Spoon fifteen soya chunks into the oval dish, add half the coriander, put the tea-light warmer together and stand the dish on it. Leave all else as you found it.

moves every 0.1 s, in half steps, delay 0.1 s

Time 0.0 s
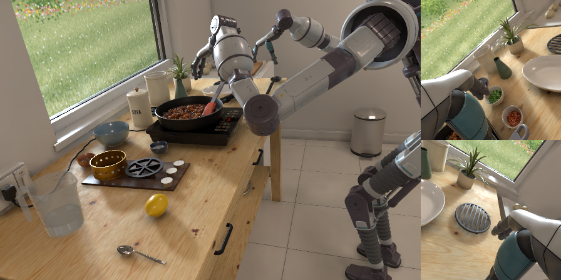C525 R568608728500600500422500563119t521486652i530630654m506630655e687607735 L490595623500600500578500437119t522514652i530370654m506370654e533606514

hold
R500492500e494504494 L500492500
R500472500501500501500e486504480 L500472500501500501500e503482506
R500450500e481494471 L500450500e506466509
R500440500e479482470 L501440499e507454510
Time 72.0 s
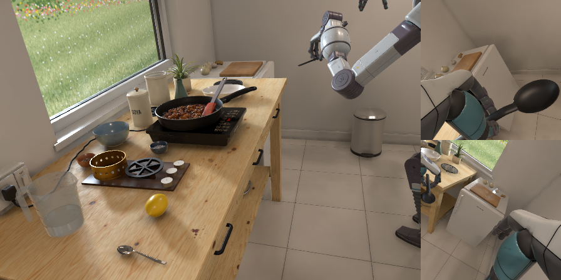C525 R759561824500600500406500533119t521486652i530630654m506630655e866573779 L648611749500600500543500410013t521461653i529429655m506427655e648621632

L428412486500506500500
L429414488500504500500
L429414488500504500500
L431418489500504500500
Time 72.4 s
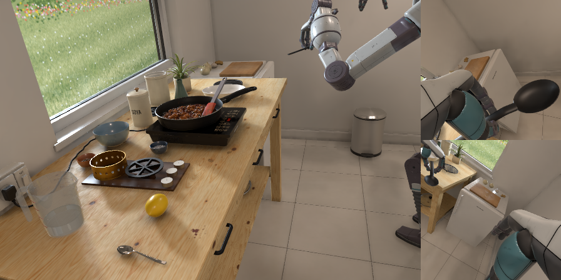C525 R759561824500600500406500533119t521486652i530630654m506630655e866573779 L633593746500600500539500408013t521461653i529429655m506427655e640610634

L437424489500504500500
L451438489500504500500
L465454492
L482476498
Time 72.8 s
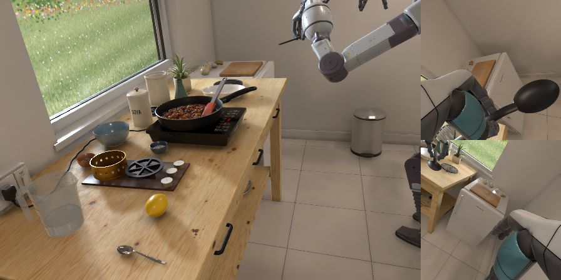C525 R759561824500600500406500533119t521486652i530630654m506630655e866573779 L622580744500600500537500407013t521461653i529429655m506427655e634602636

L494492500
hold
hold
B501500501
B505503507
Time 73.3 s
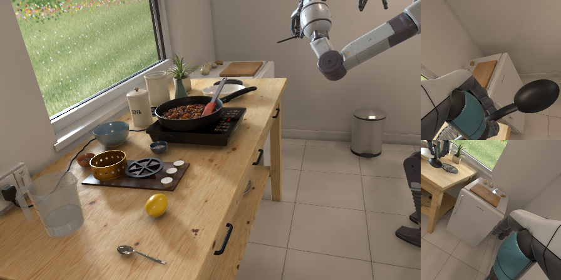C525 R759561824500600500406500533119t521486652i530630654m506630655e865573779 L621579744500600500537500407013t521461653i529429655m506427655e634601637

B512507518
B521513532
B530519546
B538525557
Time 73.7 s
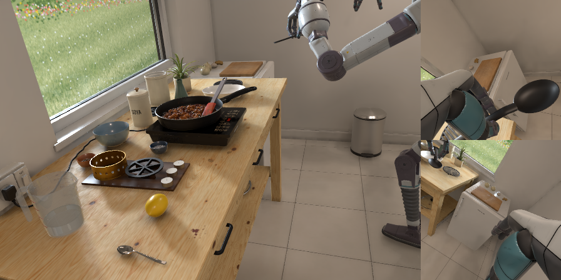C525 R742560825499600500404499527119t521486652i530630654m506630655e845573788 L609578736499600500543500410013t521461653i529429655m506427655e625601628

B544528565
B547531572
B549533577
B550534578
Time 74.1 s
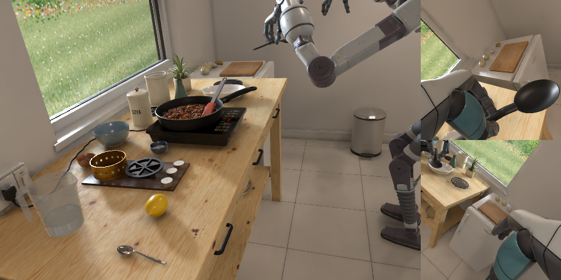C525 R683561820500600500400500508119t521486652i530630654m506630655e789573805 L570579708500600500560500420013t521461653i529429655m506427655e608601603

B550534577
B548533574
B544530569
B539525560
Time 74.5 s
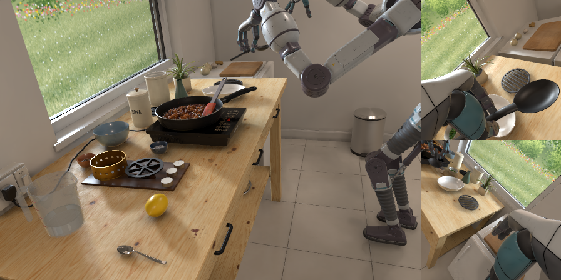C525 R620561801501600500401501486119t521486652i530630654m506630655e729573810 L534579666500600500576500435013t521461653i529429655m506427655e595601573

B533520550
B525515538
B516510525
B507505511
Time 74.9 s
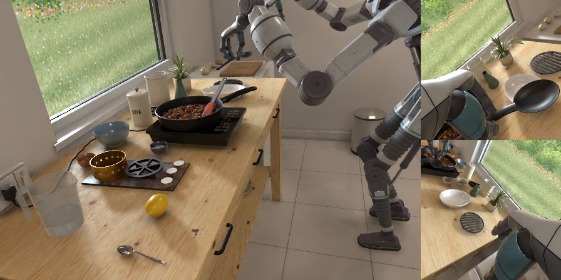C525 R584561782501600501404501472119t521486652i530630654m506630655e696573807 L518579637500600500584500446013t521461653i529429655m506427655e591601556

hold
hold
hold
hold
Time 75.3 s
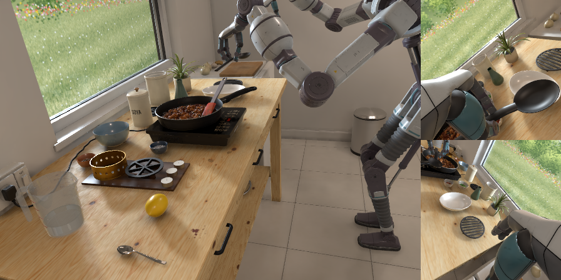C525 R583560781500600500404500471119t521486652i530630654m506630655e695573806 L518578635500600500584500446013t521461653i529429655m506427655e591601555

hold
hold
hold
hold
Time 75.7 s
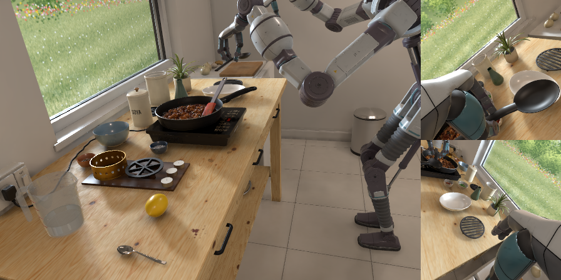C525 R582561780500600500404500471119t521486652i530630654m506630655e695573806 L517579635500600500584500446013t521461653i529429655m506427655e591601555

hold
hold
L486500480500498500500
L472500457
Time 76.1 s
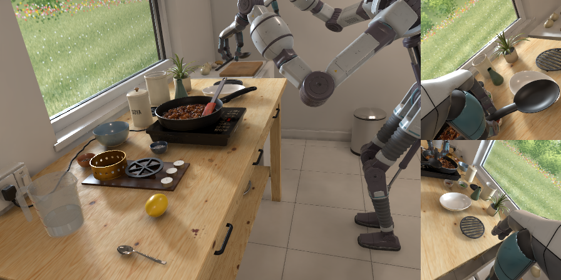C525 R583561781500600500404500471119t521486652i530630654m506630655e695573806 L517579635500600500584500446013t521461653i529429655m506427655e591601555

L459500434500496500500
L450500423500494500500
L445500417500494500500
L443500413500494500500
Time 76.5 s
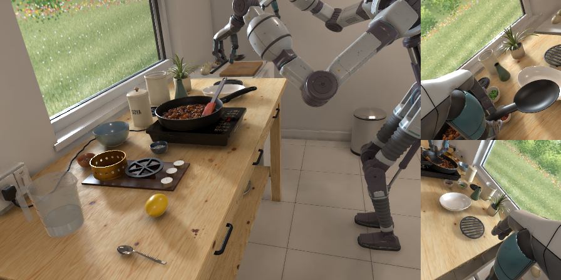C525 R583561780500600500404500471119t521486652i530630654m506630655e695573806 L508579621500600500586500449013t521461653i529429655m506427655e592598548

L442500411501492501500
L442500411501492501500
L443500413499494501500
L443500413499494501500
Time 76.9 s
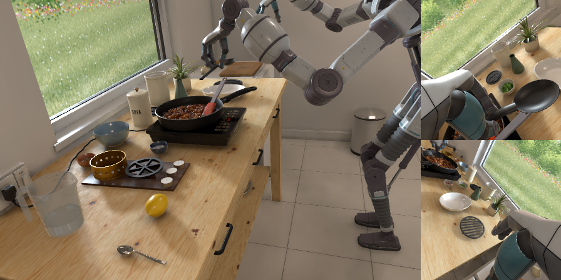C525 R583561781500600500404500471119t521486652i530630654m506630655e695573806 L496579603501600501589500453013t521461653i529429655m506427655e593594541

L443500413499494501500
L443498413499494501500
L445498417500494503500
L452500424500494503500
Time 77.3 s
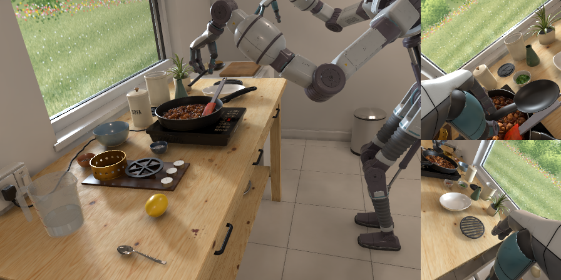C525 R583561781500600500404500471119t521486652i530630654m506630655e695573806 L484579584501600500590499457013t521461653i529429655m506427655e592588538

L461500440499494501500
L472500457
L485500479499498501500
hold
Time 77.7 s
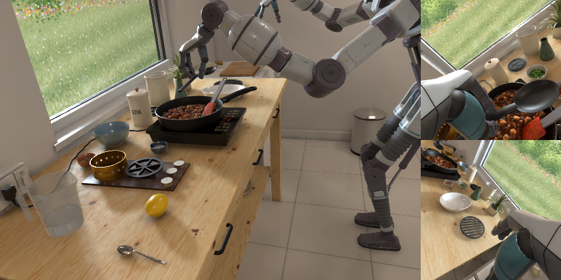C525 R583561780500600500404500471119t521486652i530630654m506630655e695573806 L477579573501600500592499460013t521461653i529429655m506427655e591585536

hold
hold
L492498500493500507500
L483496497487502515500
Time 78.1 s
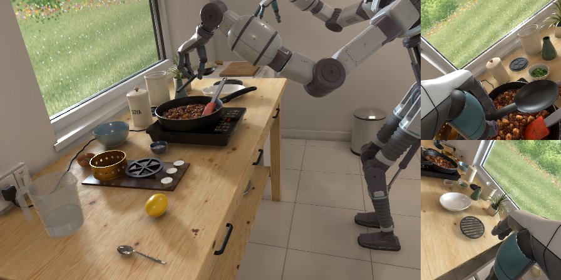C525 R583561781500600500404500471119t521486652i530630654m506630655e695573806 L476579572500600499592500460013t521461653i529429655m506427655e591585536

L475496497481502521500
L468496495476502527500
L465496495473502529500
L463496494474504531500
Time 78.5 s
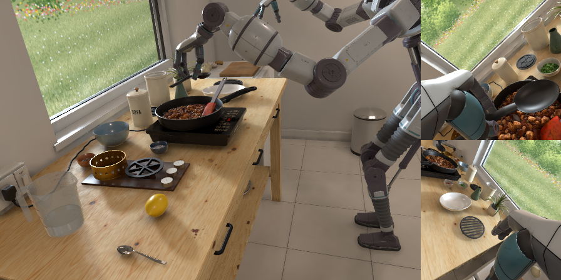C525 R583561781500600500404500471119t521486652i530630654m506630655e695573806 L470578571484597485590509458013t521461653i529429655m506427655e592585535

L463498494473504532500
L463498491473504532500
L465500492471504531500
L463498494471502531500
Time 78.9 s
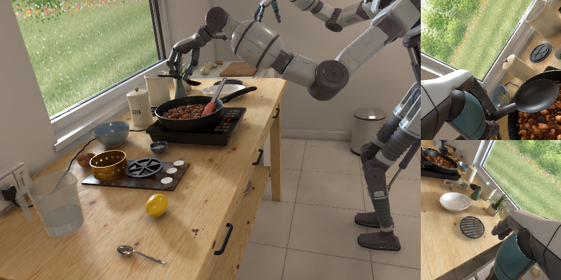C525 R583561781500600500404500471119t521486652i530630654m506630655e695573806 L461577569463587467586519453013t521461653i529429655m506427655e594587533

L462502495473502532500
L463502494473504532500
L463504491474504531500t503484496m500505498
L466512491476504527500
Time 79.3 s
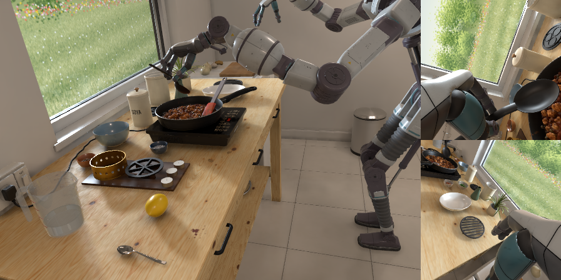C525 R583561781500600500404500471119t521486652i530630654m506630655e695573806 L452576567445569453580528447013t521461653i529429655m506427655e597591533

L476534495483502520500
L489554497491500511500
L496562499497498506500
L499554496499498504500
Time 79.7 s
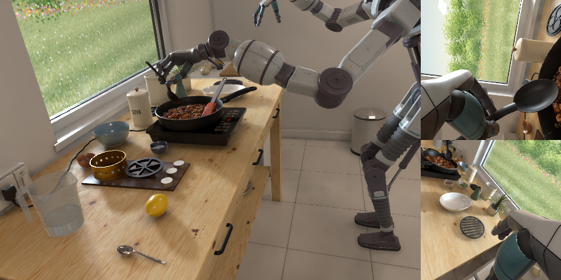C525 R583561781500600500404500471119t521486652i530630654m506630655e695573806 L448584565438557447577531444013t521462653i529429655m506428654e599596534

L500552494499498504500
L500550494500496503500
L504546499503496503500
L510536504506498500500
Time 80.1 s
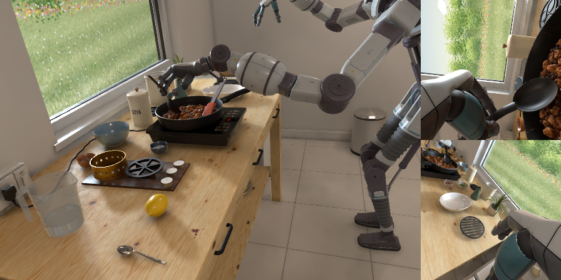C525 R583561780500600500404500471119t521486652i530630654m506630655e695573806 L448594564438556445577533445013t521462653i529429655m506428654e602602535

L520528512509498497500
L527518516510498496500
L532512525509498497500
L535504527t500483495i501513495m500502498
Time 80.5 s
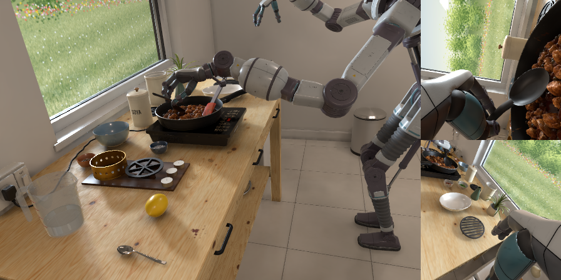C525 R583561780500600500404500471119t521486652i530630654m506630655e695573806 L452600567439560448578535449013t523462653i529428655m506429654e606606535

L535504530503498497500
L535502530501498496500
L533504532
L533504532500498497500
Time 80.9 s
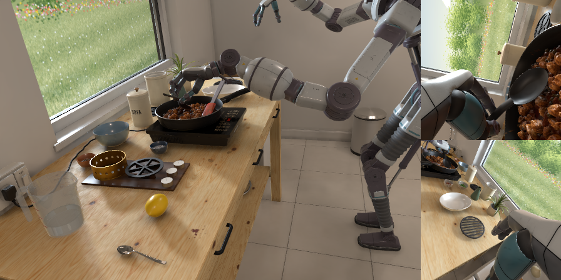C525 R583561781500600500404500471119t521486652i530630654m506630655e695573806 L460600573440562449579535450013t523462653i530428655m506429653e608609535

L535502530501498496500
L534502529501498496500
L531502526501498496500
L527506524504498493500
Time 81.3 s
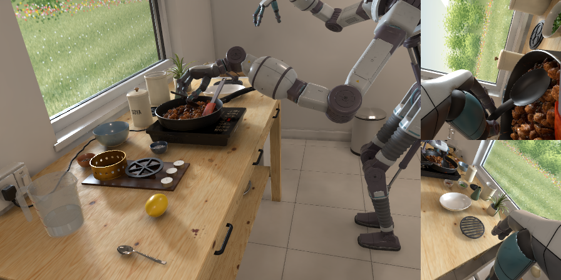C525 R583561780500600500404500471119t521486652i530630654m506630655e695573806 L467600579442564449581534452013t521461653i530428655m506429653e610612536

L514514517510498487500
L500510503513494485500
L492506491513492482500
L493512490514492480500m500502500
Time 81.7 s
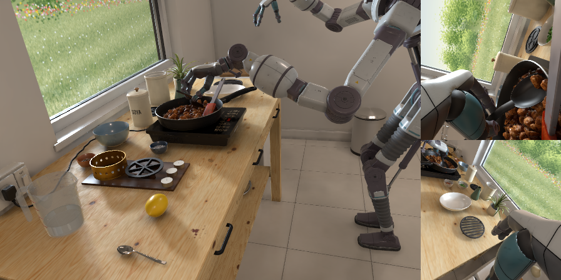C525 R583561781500600500404500471119t521486652i530630654m506630655e695573806 L469603581450572452585531457013t521461653i530428655m506428653e608612539

L495512489514494480500
L494510491514494480500
L494508491514494480500
L493508493516494479500
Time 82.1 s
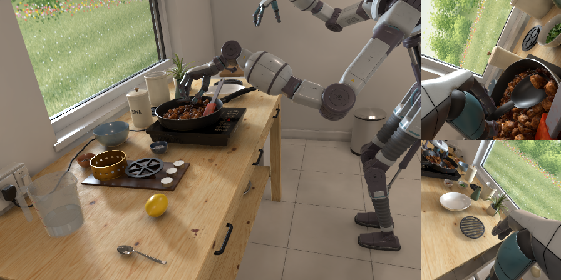C525 R583561780500600500404500471119t521486652i530630654m506630655e695573806 L468606579463583458591522464013t521461653i530428655m506428654e604609542

L496508493514494478500
L496506493514492478500
L494506491516492476500
L493506493517494478500
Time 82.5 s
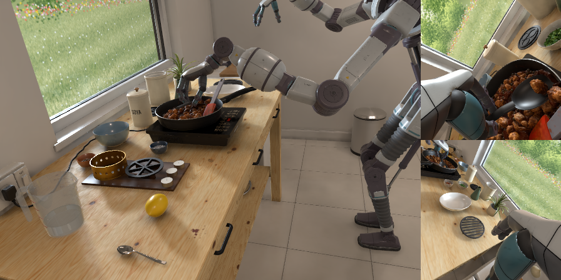C525 R583561780500600500404500471119t521486652i530630654m506630655e695573806 L468608578479592466595511470013t520461653i530428655m506427654e598605546

L494504494516496479500t503484496m500503499
L494504494516496479500
L490492487517496480500
L485482481520496483500
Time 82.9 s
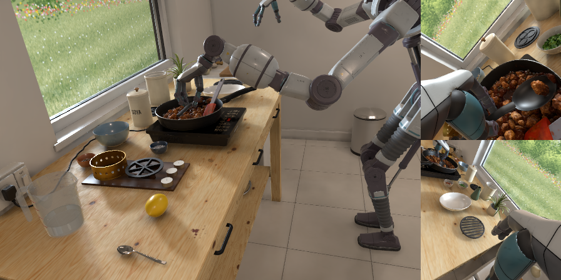C525 R583561781500600500404500471119t521486652i530630654m506630655e695573806 L467610577495597477597499474013t520461653i530428655m506427654e593601550

L480474480523498486500
L479472478524500488500
L478470474524500490500
L476470473526500495500t504484496
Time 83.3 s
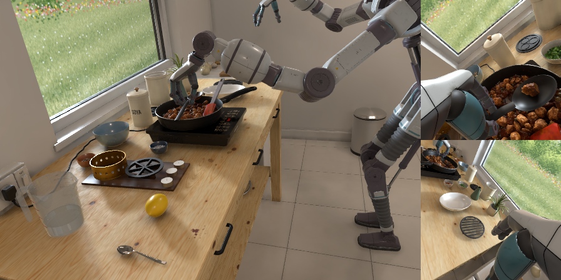C525 R583561781500600500404500471119t521486652i530630654m506630655e695573806 L464604573505600493596493474013t520461653i530429655m506427654e587592553

L478472474523500498500
L480478480518498499500
L489486489
L496494496503500500500
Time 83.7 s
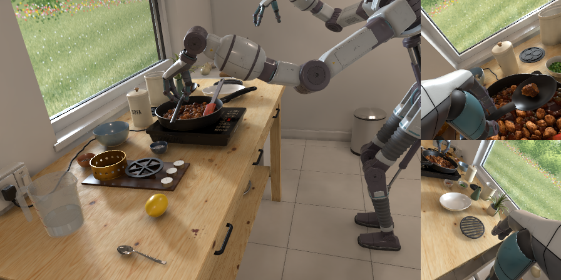C525 R583561780500600500404500471119t521486652i530630654m506630655e695573806 L460599569508599508596495474013t521461653i530428655m506427654e584587553

hold
L500500500
hold
hold
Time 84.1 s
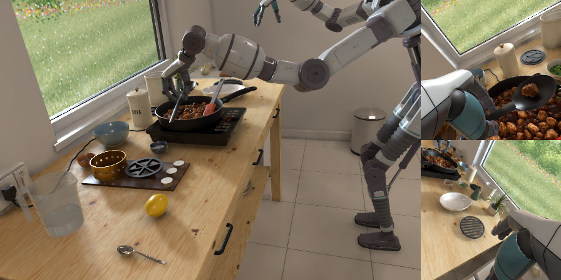C525 R583561781500600500404500471119t521486652i530630654m506630655e695573806 L459599569508599508596495474013t521461653i530428655m506427654e584587553

hold
hold
Lt505484495
hold
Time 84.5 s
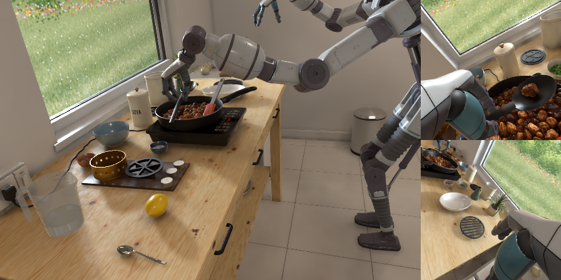C525 R583561781500600500404500471119t521486652i530630654m506630655e695573806 L459599569507599508596495474013t521461653i530428655m506427654e584587553

hold
hold
hold
hold
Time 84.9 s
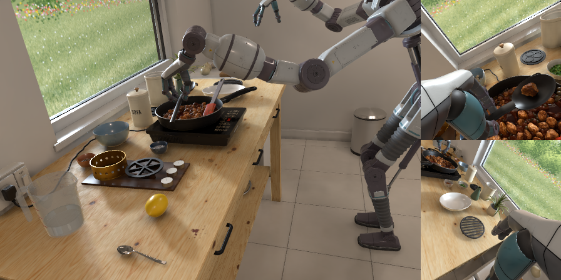C525 R583561781500600500404500471119t521486652i530630654m506630655e695573806 L459599569507599508596495474013t522461653i530428655m506428654e584587553

hold
hold
hold
hold
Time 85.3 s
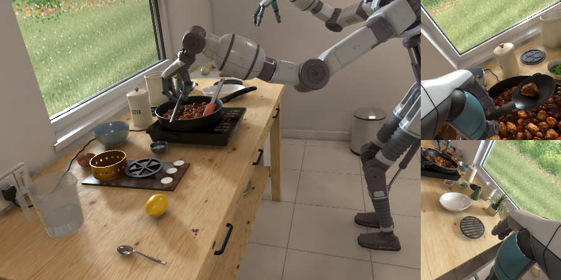C525 R583561781500600500404500471119t521486652i530630654m506630655e695573806 L459599569507599508596495474013t522461653i530428655m506428654e584587553

hold
hold
hold
hold
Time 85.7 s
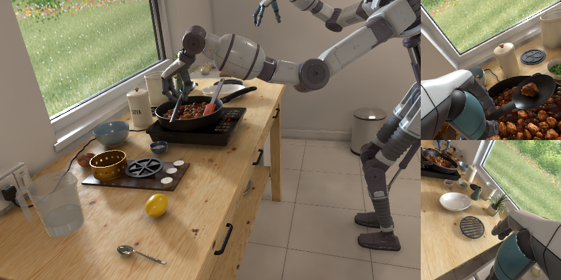C525 R583561781500600500404500471119t521486652i530630654m506630655e695573806 L459599569507599508596495474013t522461653i530428655m506428654e584587553

hold
L504494499493494501500
L509488497483490503500
L513482496476484504500
